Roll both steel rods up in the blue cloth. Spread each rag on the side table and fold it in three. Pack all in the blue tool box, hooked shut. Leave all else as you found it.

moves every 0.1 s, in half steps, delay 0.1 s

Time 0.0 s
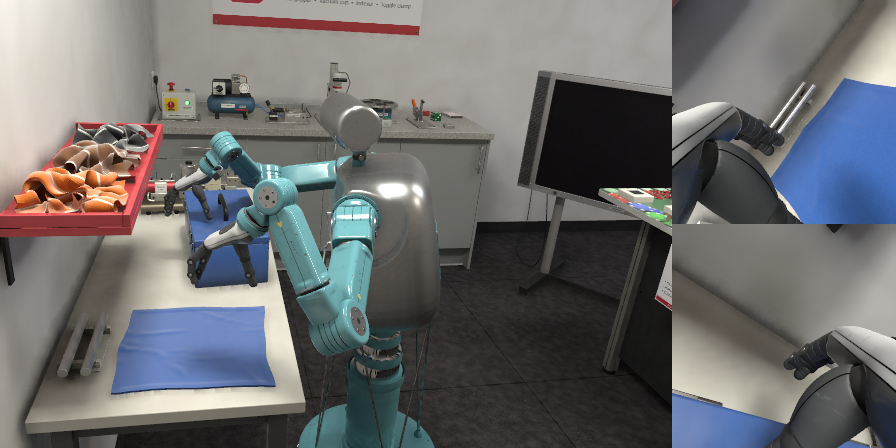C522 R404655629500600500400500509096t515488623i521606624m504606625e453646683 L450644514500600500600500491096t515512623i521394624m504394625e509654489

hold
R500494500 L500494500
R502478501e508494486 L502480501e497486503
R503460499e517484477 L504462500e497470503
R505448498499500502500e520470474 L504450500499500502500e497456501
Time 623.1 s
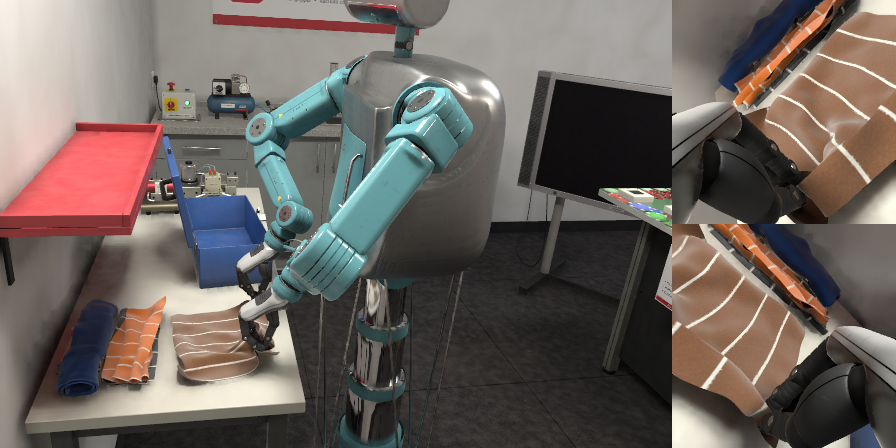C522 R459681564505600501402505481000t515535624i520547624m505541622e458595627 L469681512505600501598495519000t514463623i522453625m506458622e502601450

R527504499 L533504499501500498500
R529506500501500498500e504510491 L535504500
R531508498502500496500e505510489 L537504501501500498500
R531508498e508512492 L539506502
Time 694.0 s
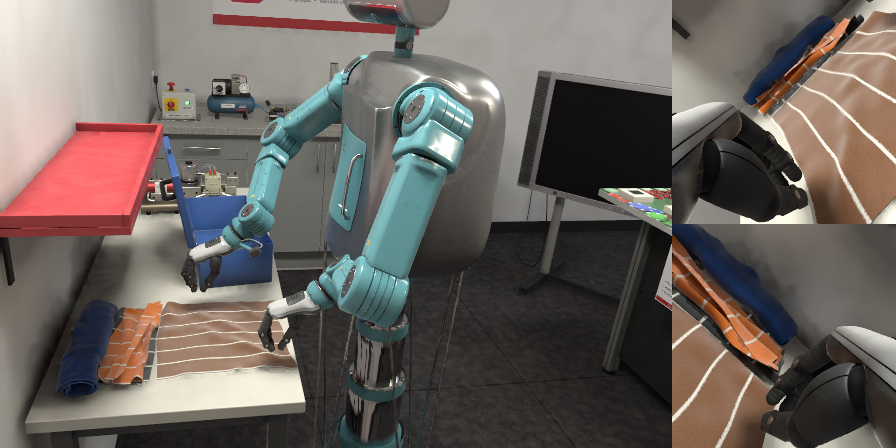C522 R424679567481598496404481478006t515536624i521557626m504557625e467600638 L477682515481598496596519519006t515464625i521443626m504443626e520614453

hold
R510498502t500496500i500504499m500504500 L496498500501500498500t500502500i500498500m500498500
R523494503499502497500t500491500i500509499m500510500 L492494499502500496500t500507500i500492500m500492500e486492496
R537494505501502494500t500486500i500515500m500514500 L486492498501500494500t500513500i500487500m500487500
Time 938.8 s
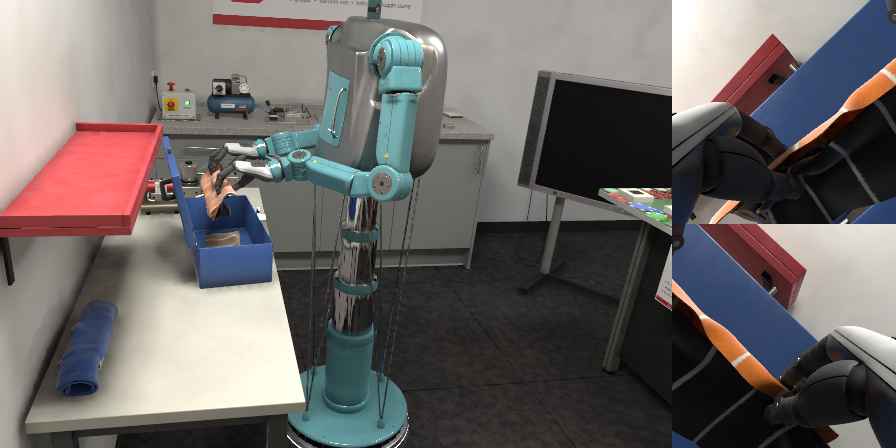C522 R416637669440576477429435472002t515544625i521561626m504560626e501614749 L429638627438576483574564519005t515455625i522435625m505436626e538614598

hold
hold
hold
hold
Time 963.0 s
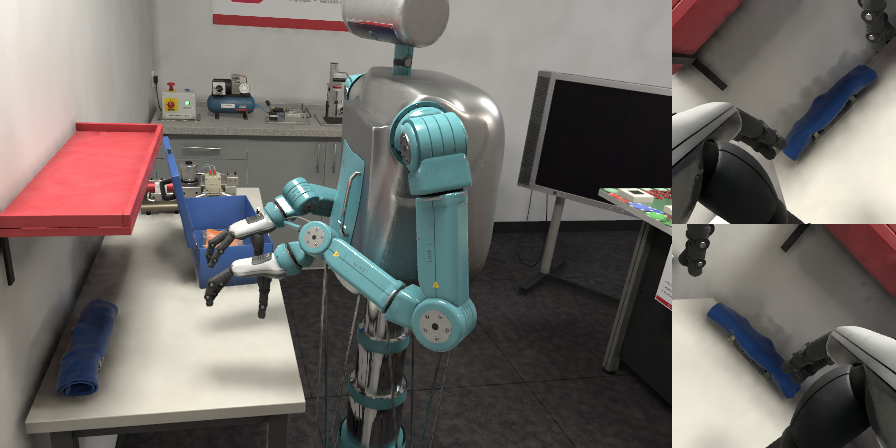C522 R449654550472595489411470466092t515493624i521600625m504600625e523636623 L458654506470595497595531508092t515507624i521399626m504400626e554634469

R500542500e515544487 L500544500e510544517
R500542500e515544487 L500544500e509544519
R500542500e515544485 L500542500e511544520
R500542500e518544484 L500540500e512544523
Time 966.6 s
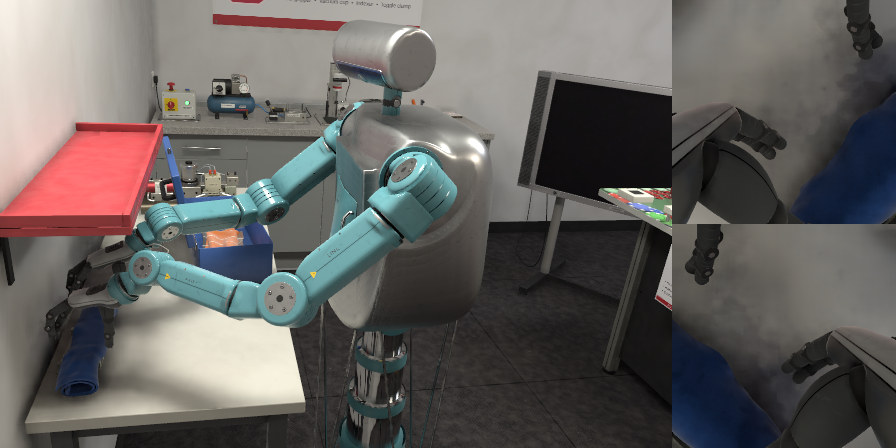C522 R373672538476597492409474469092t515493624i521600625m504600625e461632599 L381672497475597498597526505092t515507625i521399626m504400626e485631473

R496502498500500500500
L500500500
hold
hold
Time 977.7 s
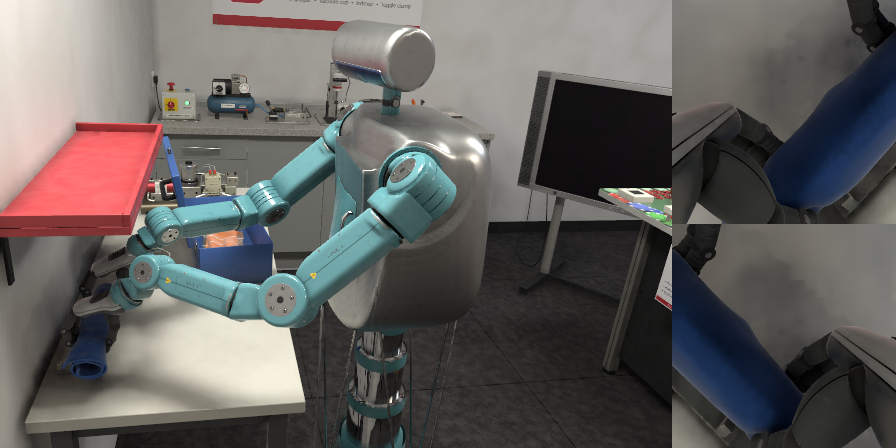C522 R378677538483598494407482468042t515516624i520574626m504573625e462633599 L386677498482598498598518505040t515484624i521428626m504430625e487633474

R553488508499500497500e521524536 L553490513
R557488510e523522536 L560490513
R561492510e527522534 L562492514
R561494510 L560494513
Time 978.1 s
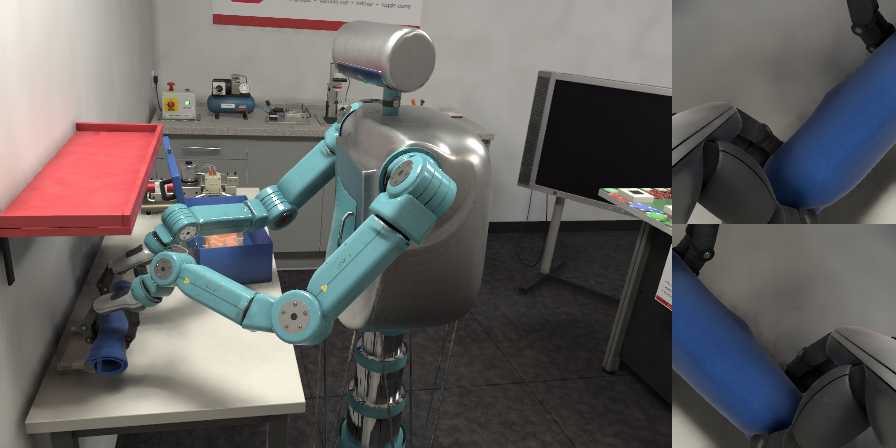C522 R388675540484599494407483468042t515516624i520574626m504573625e467638606 L396675500482598499598518505040t515484624i521428626m504430625e494638468

R561496510m501492498 L560496513
R561496510 L562496514
R561496510 L562496514
R561496510 L561496516
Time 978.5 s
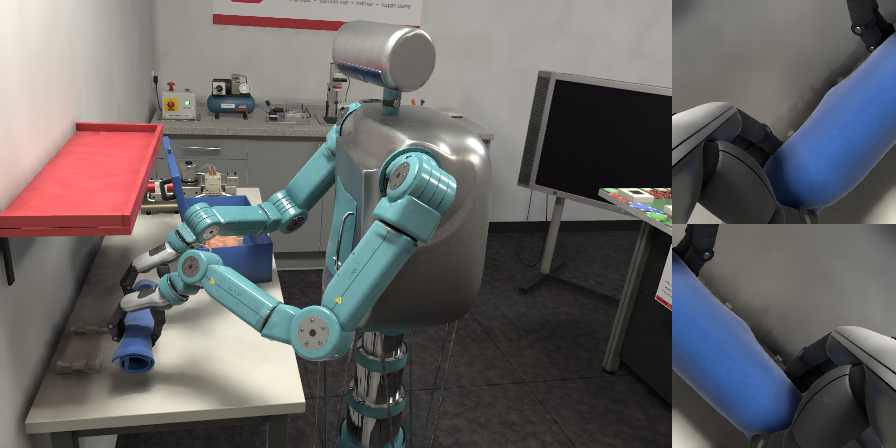C522 R400675543484598494407483468042t515516624i520574626m504573625e474643612 L408675502482598499598518505040t515484624i521428626m504430625e503643465

R561496510 L561496516
R561498510 L562498514
R561498510 L562498514
R563498510 L562498514
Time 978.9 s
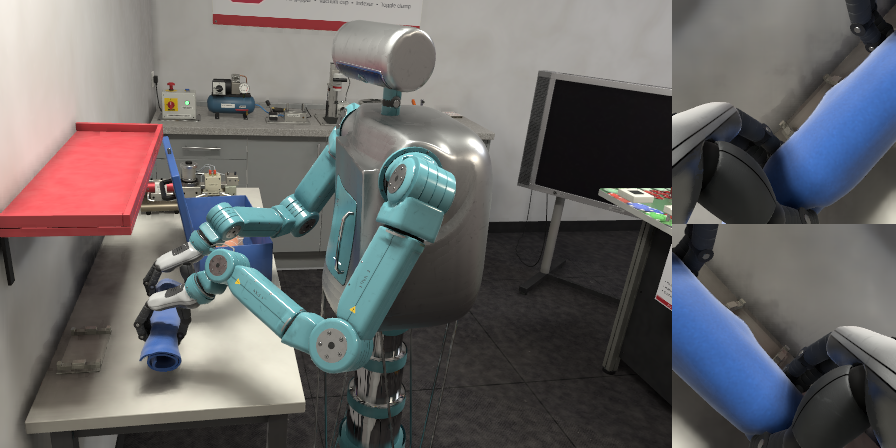C522 R413675545484598494407483468042t515516624i520574626m504573625e481647617 L421675505482598499598518505039t515484624i521428626m503430625e511647463

R563498510 L560496513e535510489
R561498510e532508523 L562498514e535508489
R562498508e532506523 L560498513e538508493
R561500510e534506522 L562500514e541508496
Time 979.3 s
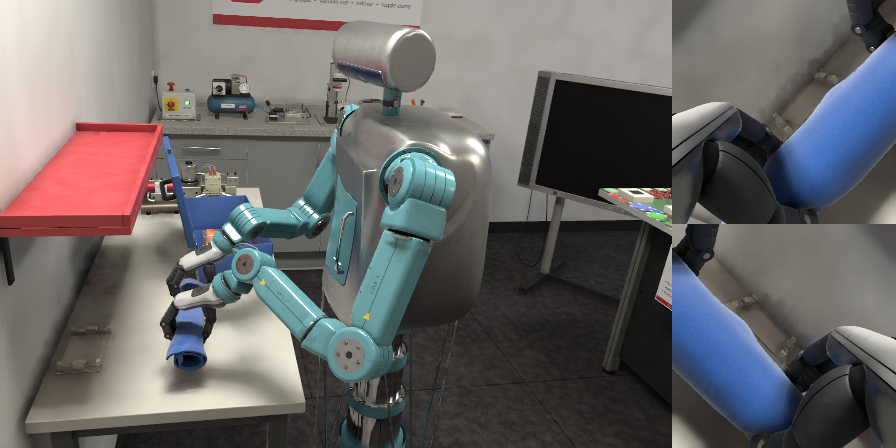C522 R425675548484598494407483468042t515516624i520574626m504573625e489650622 L433675507482598499598518505039t515484624i521428626m503430625e520649461

R563500510e537508521 L562500514e541508496
R561500510e536506518 L562500514e539508495
R553500508e530504516 L553500513
R543500506e525502513 L543500510
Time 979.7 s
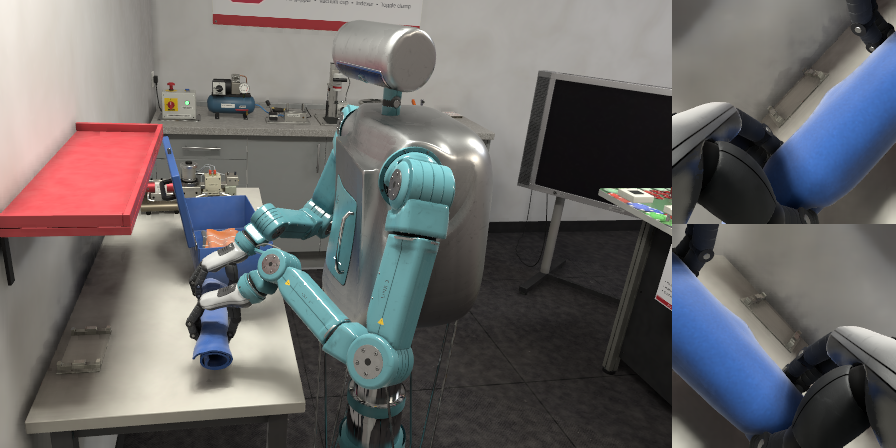C522 R437675550484598494407483468042t515516624i520574626m504573625e497651626 L445676510482598499598518505039t515484624i521429626m503430625e528651460

R531498503e518502508 L530498507
R523498502e513502506 L521498507
Re505502502 L511498505
hold
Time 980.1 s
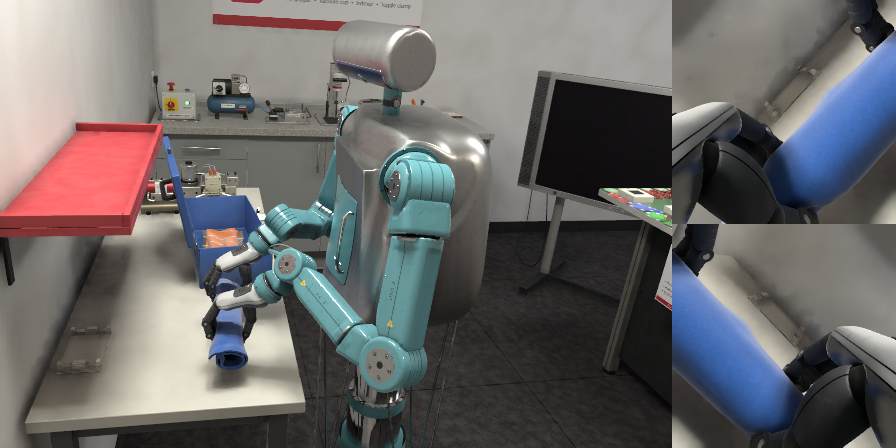C522 R444676551484599494407483468042t515516624i520574626m504573625e501651628 L452676511482598499598518505039t515484624i521429626m503430625e533651460

hold
hold
R503494499 L501492503
R503484499e516494489 L501484503e512496518
R501470498e530484482 L501470503e523486528
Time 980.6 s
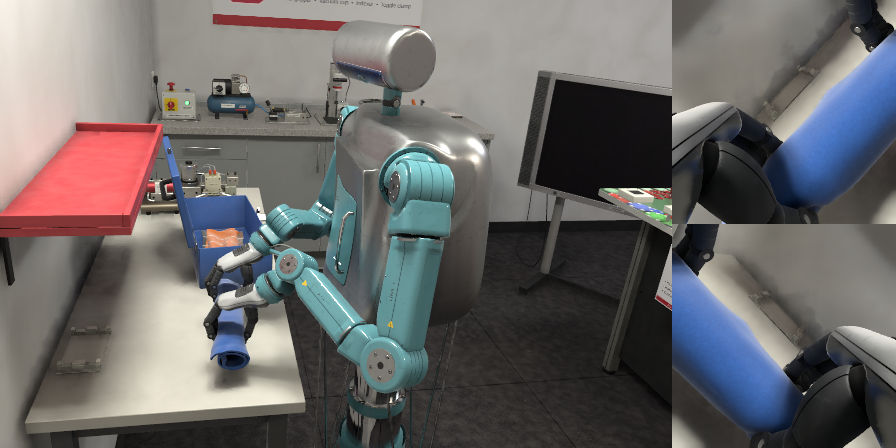C522 R445676551484599494407483468042t515516624i520574626m504573625e501651628 L452676511482598499598518505039t515484624i521429626m503430625e533651460

R503458497e530472481 L504458502t502477496e524472530
R503450497e526466481 L504450502e518466528
R503444497e522464479 L501444503e514464528
R501446498e519464482 L499444502e511464525
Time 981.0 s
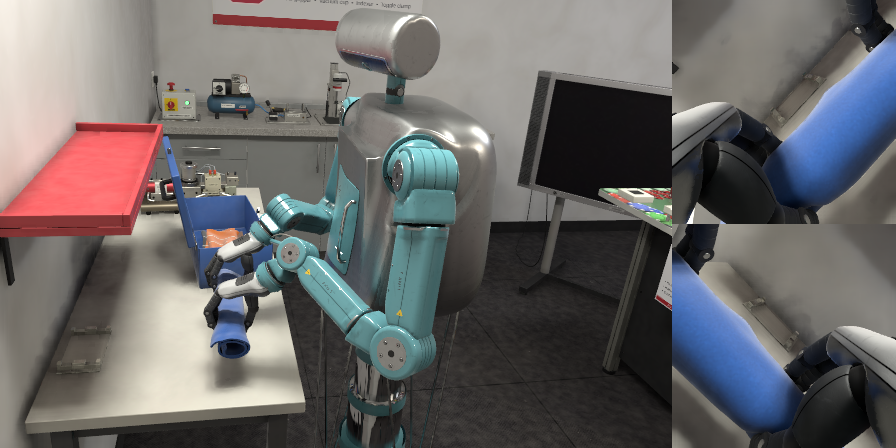C522 R445668551484599494407483468042t515516624i520574626m504573625e507646625 L453668511482598499598518505039t515484624i521429626m503431625e538646465

R503450499e517462486 L501452503e511462520
R503454499e515462487 L501454503e510462517
R503458497e514462489 L502458501e509462515
R502458496e513462490 L502458501e509462515
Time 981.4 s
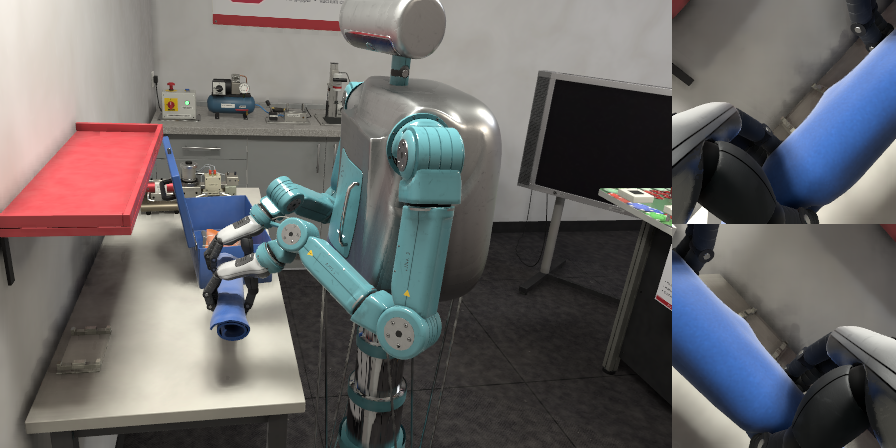C522 R445658552484599494407483468042t515516624i520574626m504573625e511638622 L452658511482598499598518505039t515484624i521429626m503431625e540638470

R501456498e513460490 L501456503t502478496e509460515
R503452499e514460489 L501452503e508460517
R503456499e514460489 L501454503e508460517
R503456497e514460489 L501456503e508460517
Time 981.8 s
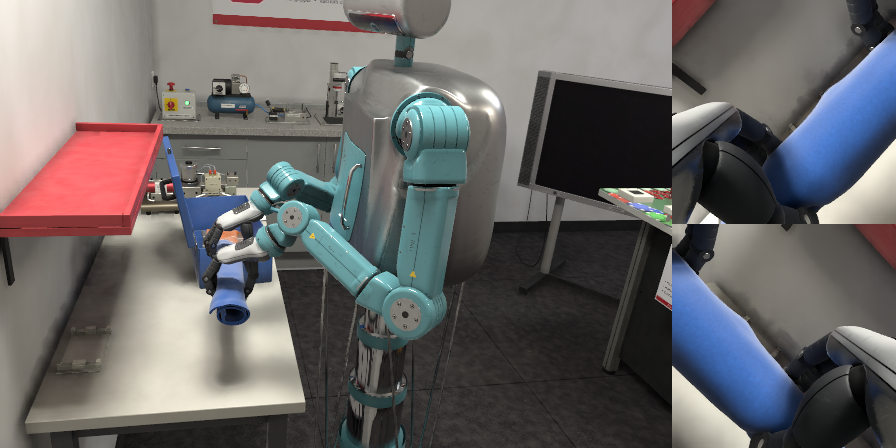C522 R445649551484599494407483468042t515516624i520574626m504573625e513630620 L452649511482598499598518505039t515484624i521429626m503431625e542630473

R502456496e513460486 L502456501e510460517
R501456498e515460487 L502456501e509460519
R503460499e517460486 L503460503e511460520
R503468499e521460487 L503468503e513460519
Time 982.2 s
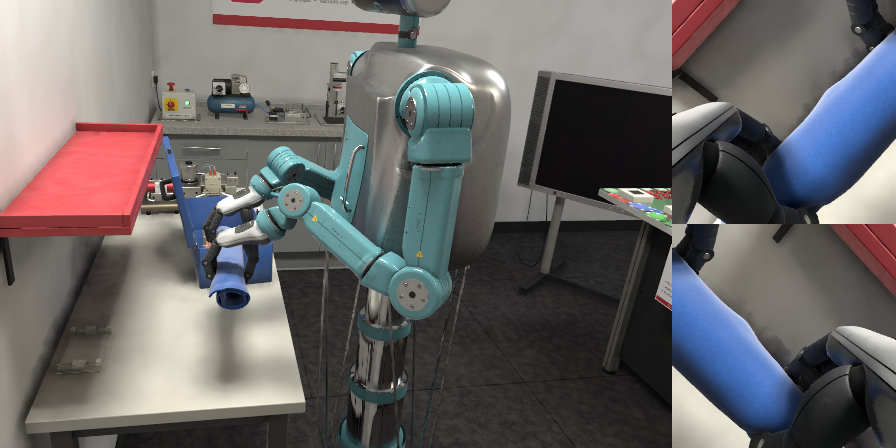C522 R444640551484599494407483468042t515516624i520574626m504573625e516621617 L452640511482598499598518505039t515484624i521429626m503431625e544622476

R503480499e521474487 L501480503t502477496e513474519
Re514490489 Le510490517
hold
hold
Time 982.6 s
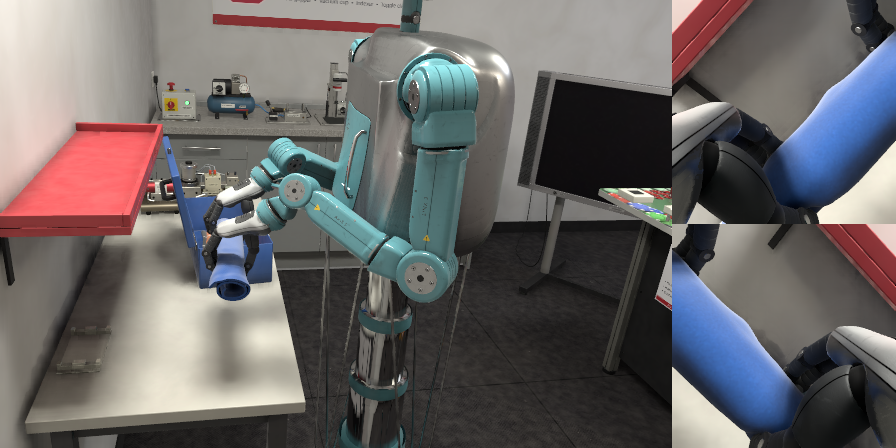C522 R445636552484599494407483468042t515516624i520574626m504573625e520616615 L452636511482598499598518505039t515484624i521429626m503431625e546616480

hold
hold
hold
B500499500
B500498500
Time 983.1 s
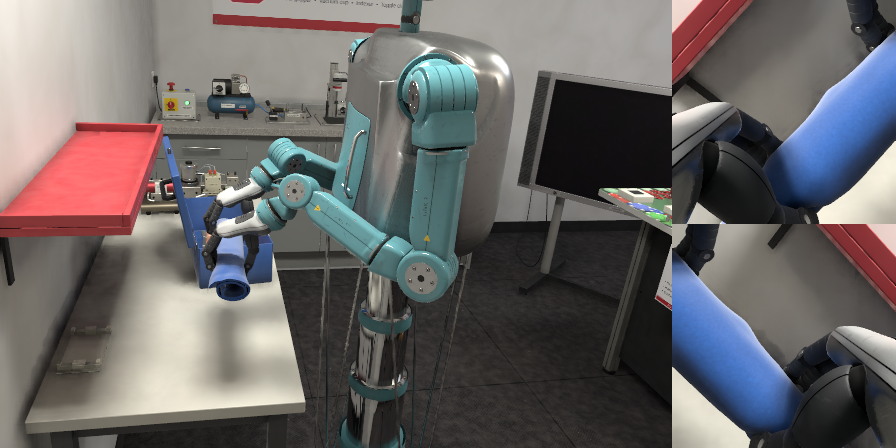C522 R445636552484599494407483468042t515516624i520574626m504573625e520616615 L452636511482598499598518505039t515484624i521429626m503431625e546616480

B499497501
B499495501
B499494501
B499494501
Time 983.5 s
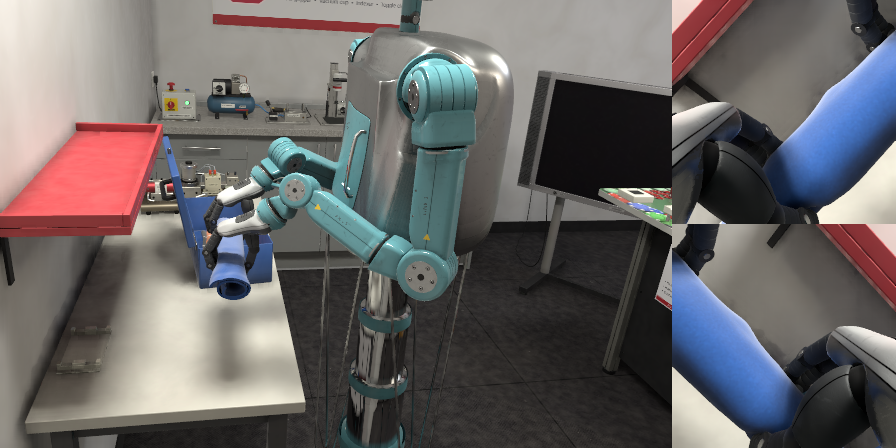C522 R445636553484599494407483468042t515516624i520574626m504573625e520616616 L452636513482598499598518505039t515484624i521429626m503431625e547616481

R501496498 L501496503 B499493501
B499492501
B499491501
B499491501
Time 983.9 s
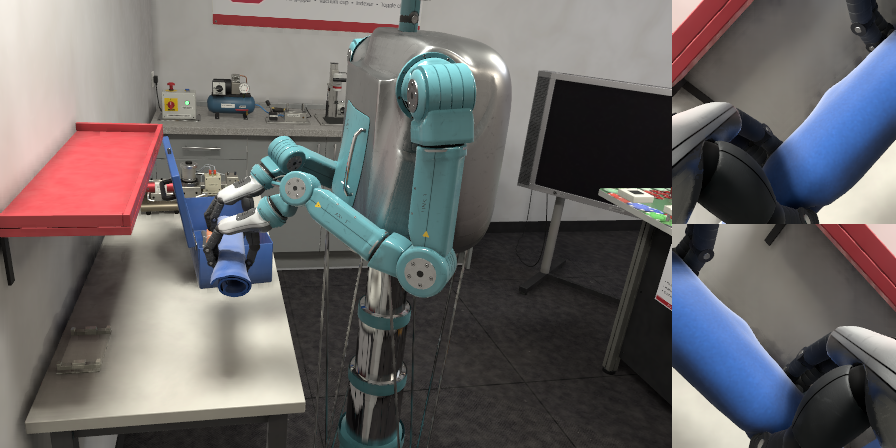C522 R444636556484599494407483468042t515516624i520574626m504573625e520616619 L452636515482598499598518505039t515484624i521429626m503431625e547616485

B498491501
B498490501
B498489502
B499489502
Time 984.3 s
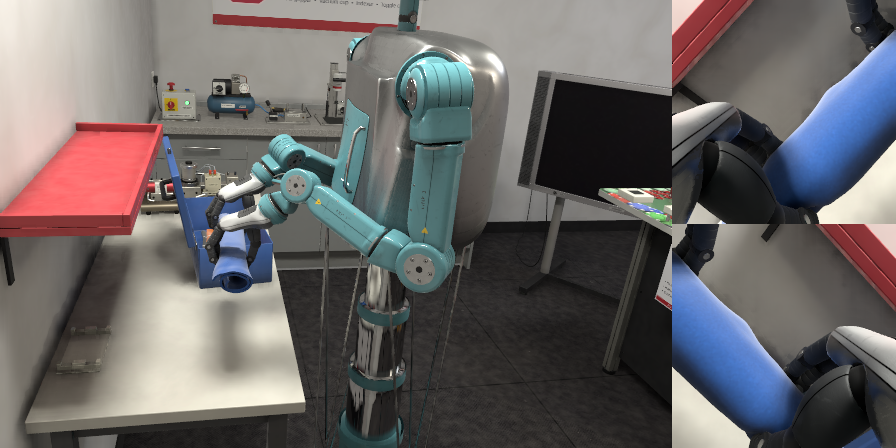C522 R444636560484599494407483467042t515516624i520574626m504573625e519616623 L452636520482598499598518506039t515484624i521429626m503431625e547616489

B499490501
B498490501
B498490502
B498491502
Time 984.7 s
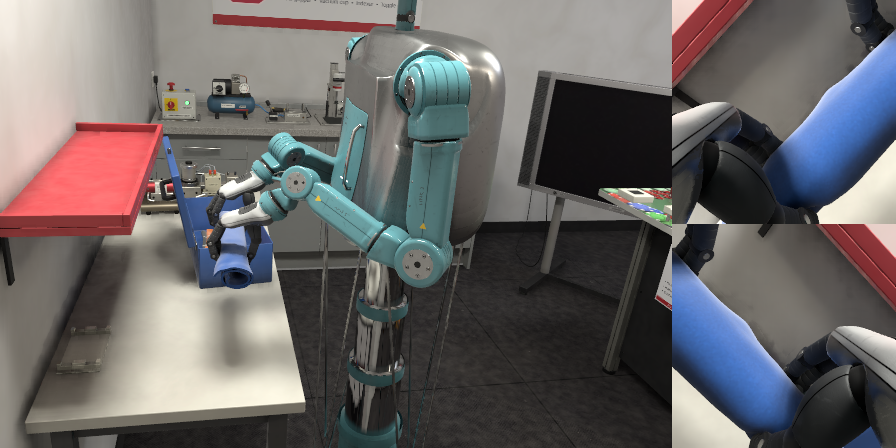C522 R444636564484599494407483467042t515516624i520574626m504573625e519616628 L452636524482598499598518506039t515484624i521429626m503431625e547616494

B499491501
B499491501
B499492501
B499493501
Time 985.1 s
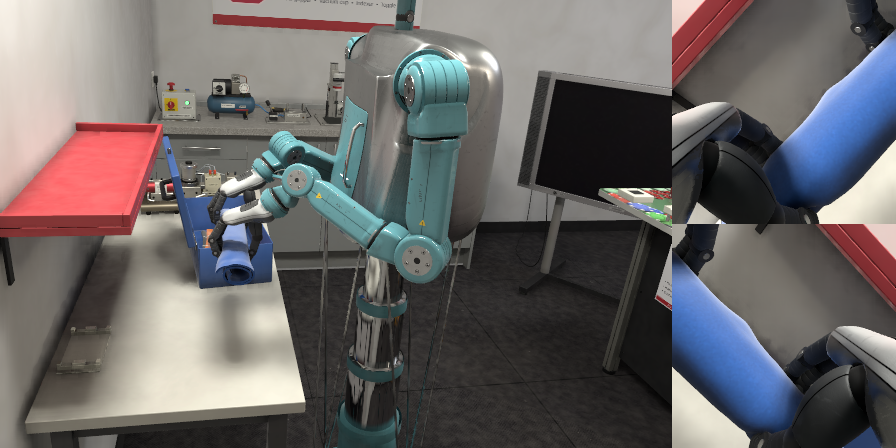C522 R444636568484599494407483467042t515516624i520574626m504573625e518616632 L452636527482598499598518507039t515484624i521429626m503431625e547616498

B499494501
Lm501508498 B499495501
B499496500
hold
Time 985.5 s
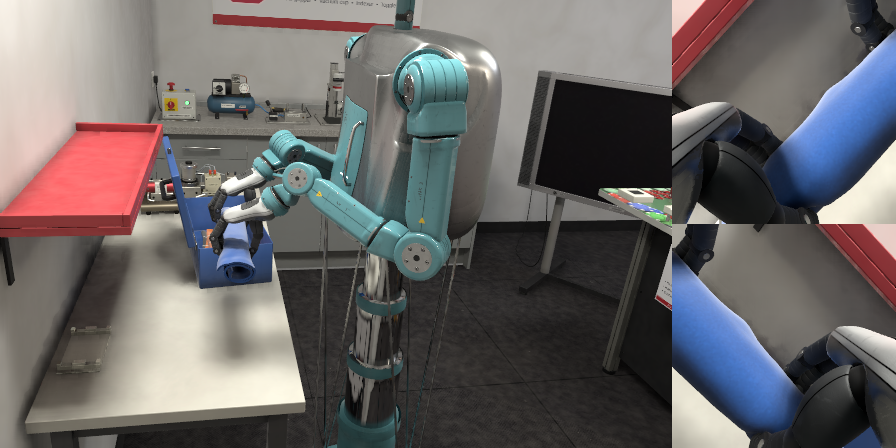C522 R444636570484599494407483466042t515516624i520574626m504573625e518616635 L452636530482598499598518507039t515484624i521429626m504431625e547616500

B500499500
Lt501478496
B500499500
B500498500
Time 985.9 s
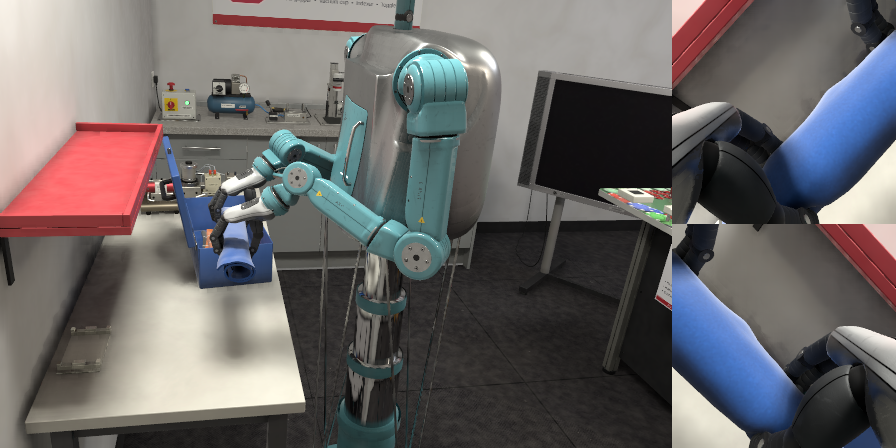C522 R444636570484599494407483466042t515516624i520574626m504573625e518616635 L452636530482598499598518507039t515484624i521429626m504431625e547616501

B499497501
B499496501
B499495501
Li499514497 B499494501
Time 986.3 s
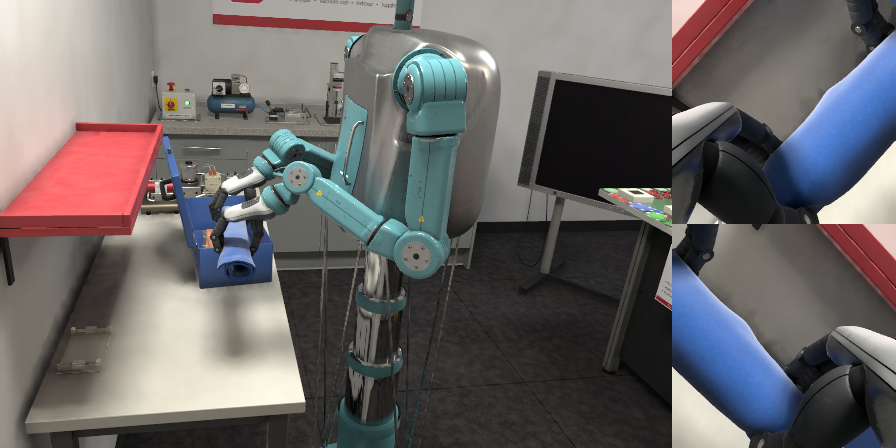C522 R444636572484599494407483466042t515516624i520574626m504573625e518616636 L452636532482598499598518507039t515484624i521429626m504431625e547616502

B499493501
B499492501
B499492501
Lt502479496 B499491501
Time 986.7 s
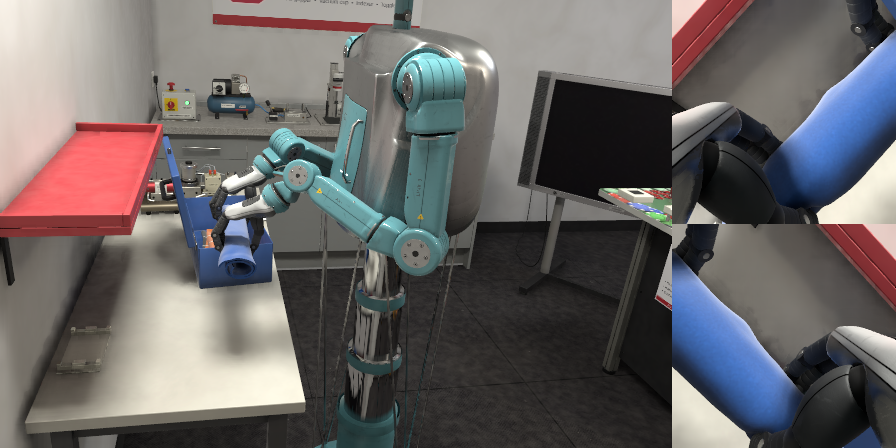C522 R443636575484599494407483466042t515516624i520574626m504573625e517616639 L452636535482598499598518507039t515484624i521429626m504431625e547616505

B499491501
Lt502480497i500513497 B498490501
B498490502
B498490502
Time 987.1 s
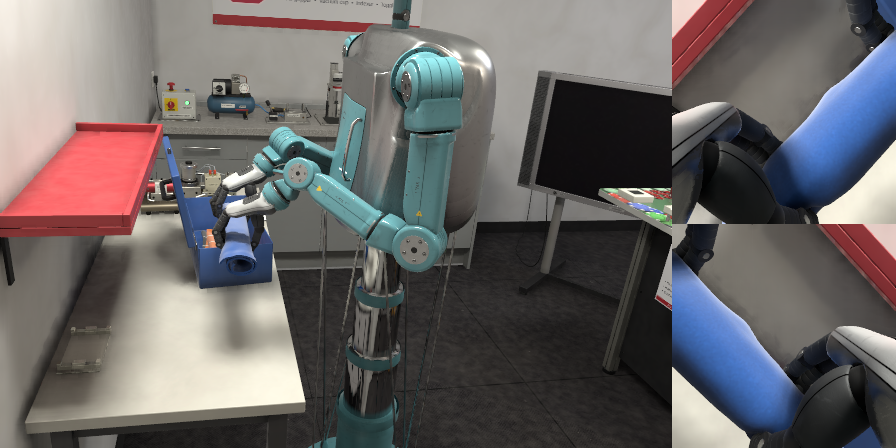C522 R443636579484599494408483466042t515516624i520574626m504573625e517616643 L452636538482598499598518508040t515484625i521429626m504431625e547616509

B499490501
B499489501
B498489502
B498490502
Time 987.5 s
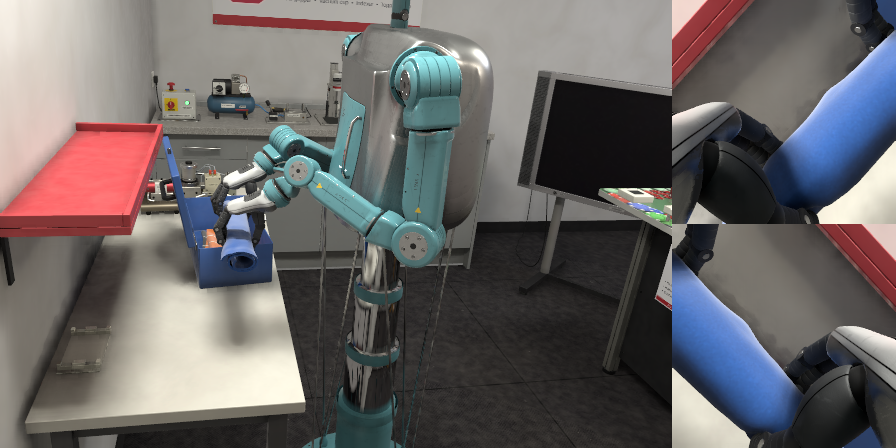C522 R442636583484599494408483465042t515516624i520574626m504573625e516616648 L452636543482598499598518508040t515485625i521429626m504431625e547616514

B498491501
B499492501
Lt501480497m500507498 B499492501
B499492501
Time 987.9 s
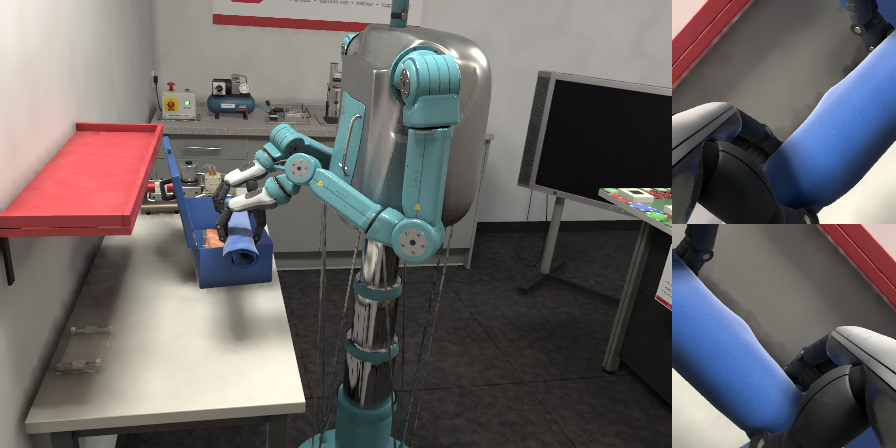C522 R442636586484599494408483465042t515516624i520574626m504573625e516616652 L452636546482598499598518509040t515485625i521429626m504431625e547616518

B499493501
B499494501
B499496501
B499497500
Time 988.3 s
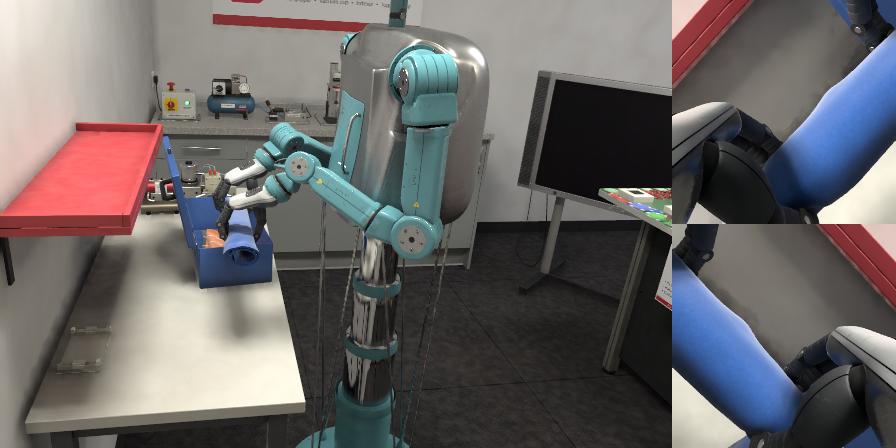C522 R442636589484599494408483465042t515516624i520574626m504573625e515616655 L452636549482598498598518509040t515485625i521429626m504431625e547616522

B500497500
hold
hold
hold
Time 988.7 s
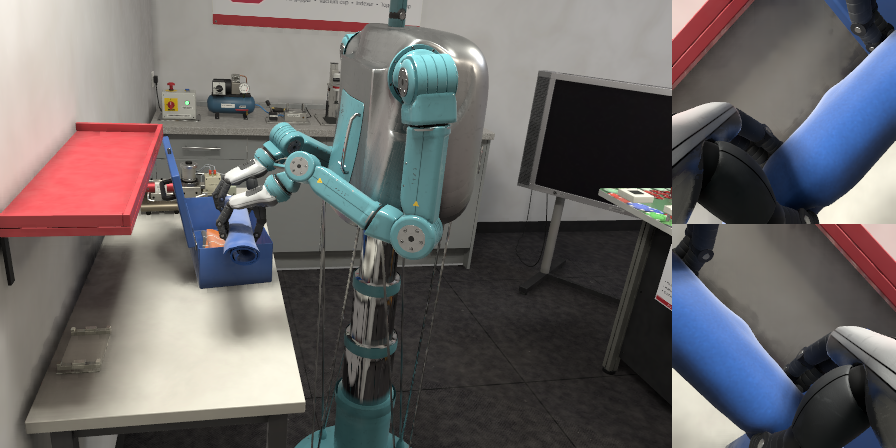C522 R442636590484599494408483465042t515516624i520574626m504573625e515616656 L451636550482598498598518509040t515485625i521429626m504431625e547616523

B499498500
B499497501
B499496501
B499495501
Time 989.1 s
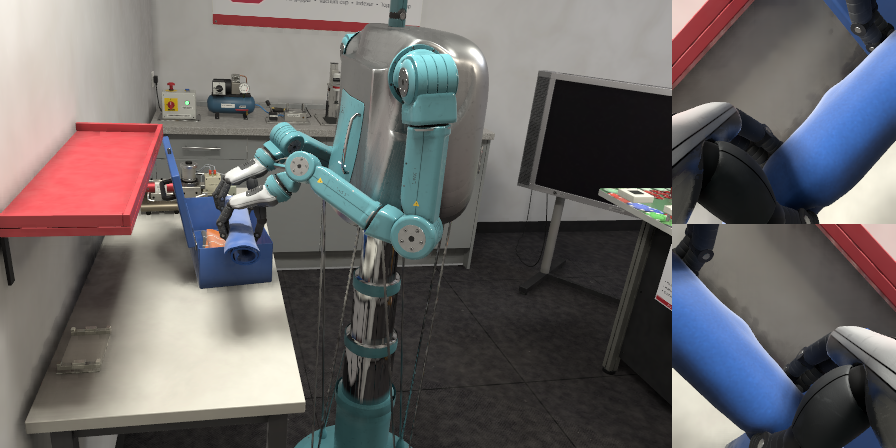C522 R442636591484599494408483464042t515516624i520574626m504573625e515616657 L452636551482598498598518509040t515485625i521429626m504431625e547616523

B499494500
B499493501
B499492501
B499492501
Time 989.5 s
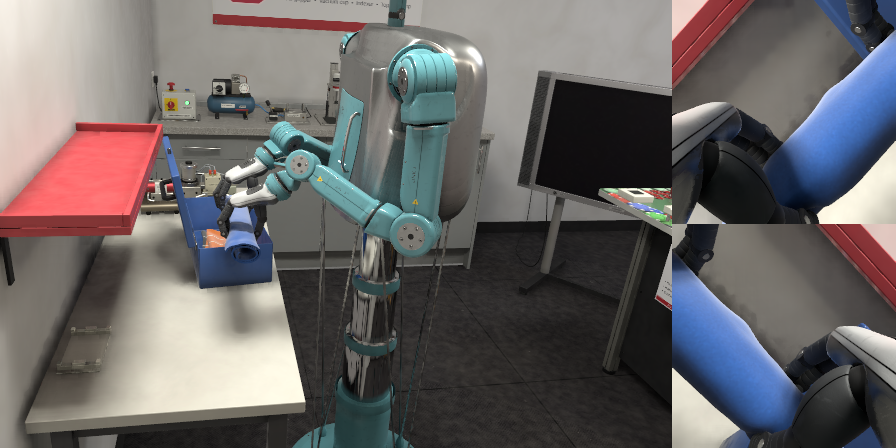C522 R442636593484599494408483464042t515516624i520574626m504573625e515616659 L451636553482598498598518509040t515485625i521429626m504431625e547616526

B499492501
B499491501
B499490502
B498490502
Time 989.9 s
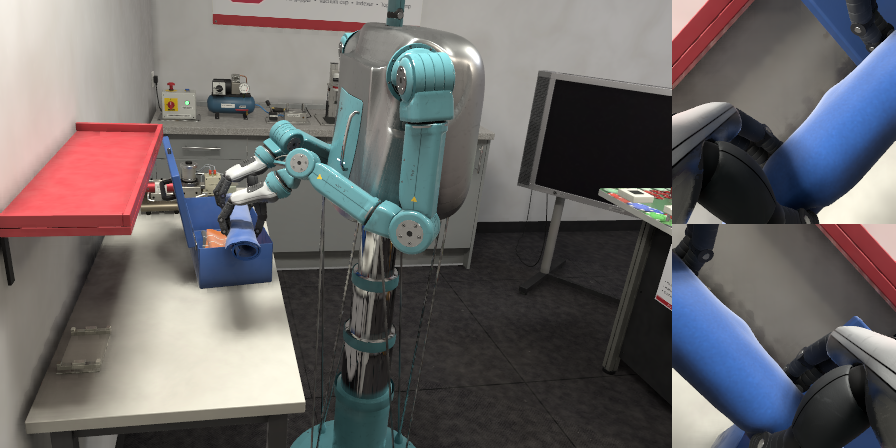C522 R441636597484599494408483464042t515516624i520574626m504573625e514616663 L451636557482598498598518510040t515485625i521429626m504431625e547616530

B498490501
B498489501
B498489502
B499490502
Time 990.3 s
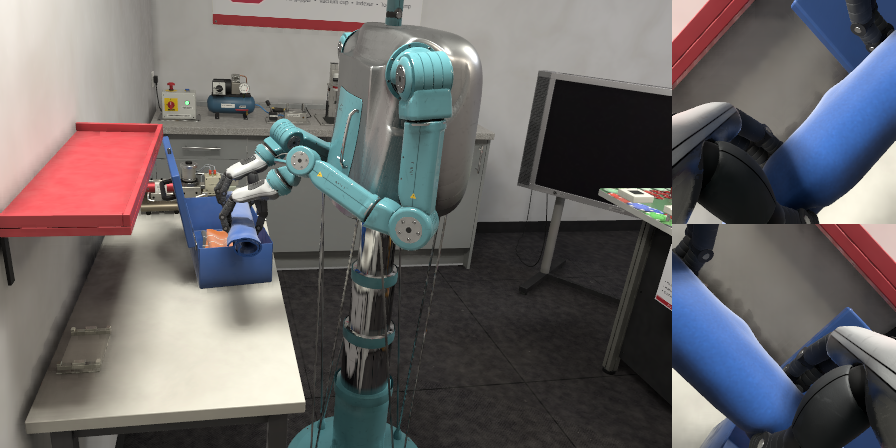C522 R441636601484599493408483463042t515516624i520574626m504573625e513616668 L451636561482598498598518510040t515485625i521429626m504431625e546616534

B499490501
B498490501
B498491501
B499491501
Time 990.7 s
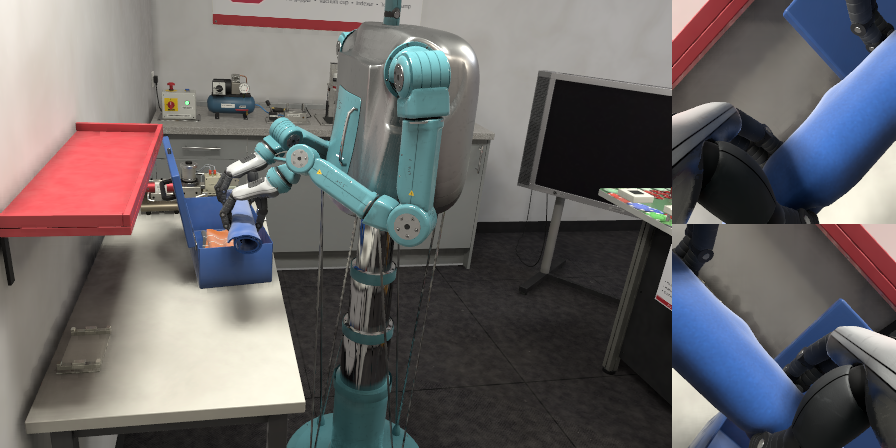C522 R441636605485599493409483463042t515516624i520574626m504573625e512616672 L451636565482598498598518511040t515485625i521429626m504431625e546616539

B499492501
B499492501
B499493501
B499494501
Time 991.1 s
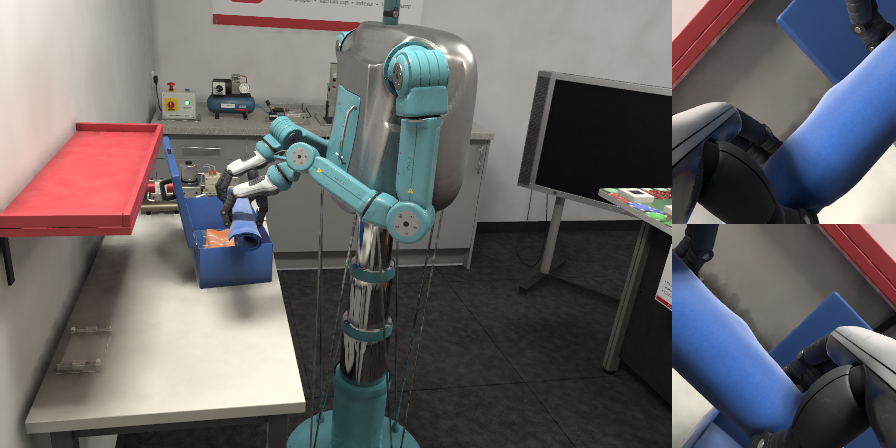C522 R440636608485599493409483463042t515516624i520574626m504573625e512616676 L450636568482598498598518511040t515485625i521429626m504431625e546616543

B499495501
B499496501
B500497501
hold
